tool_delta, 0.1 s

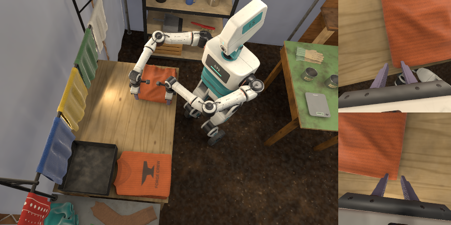R -154 1455 881, 1 100 5, -17 5 -98, 45. L 80 1455 842, 1 100 4, 16 -4 99, 44. Base. Camera 2304, 5 89 45, 100 -6 0

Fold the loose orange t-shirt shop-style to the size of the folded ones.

R500502511502500500500 L499498513498500500500 B500500500
